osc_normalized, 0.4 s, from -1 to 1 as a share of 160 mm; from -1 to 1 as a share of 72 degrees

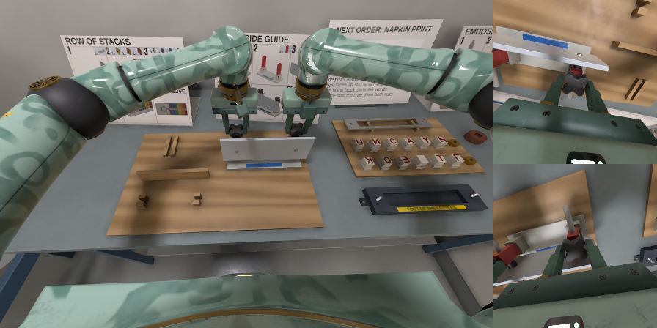R 516 -164 1001, 0 0 -100, -3 -100 0, 41. L 515 14 1006, 0 1 -100, 2 100 1, 41. Base. Camera 130 -2 1385, 57 -2 -82, -3 -100 0

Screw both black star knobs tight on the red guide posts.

[0.000, 0.003, 0.000, -0.003, 0.003, -0.446, 0.39, 0.003, 0.003, -0.001, -0.007, 0.007, -0.450, 0.41, 0.000, 0.000, 0.000]
